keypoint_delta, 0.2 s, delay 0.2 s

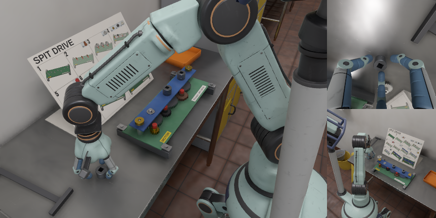R -175 613 422, 1 100 1, -87 0 50, 47, tips 0 -32 147, 27 16 147, -27 16 146. Base. Camera 1499, 1 67 75, 100 -1 0

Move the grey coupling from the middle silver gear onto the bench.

R526442538504500499496500503t500500500i500500499m500500500 B500500500
